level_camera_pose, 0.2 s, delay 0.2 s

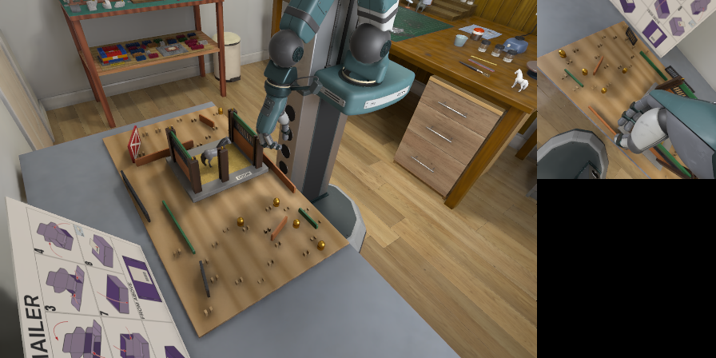R 63 510 661, 38 88 27, -69 47 -55, 14, tips 15 32 124, 23 61 125, 6 62 125. Base. Camera 653, 4 70 71, 100 -6 0
R516627415538588527431547445014t500500500i500500500m500500500 B500500500

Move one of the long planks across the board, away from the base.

R517645415538588528431547445014
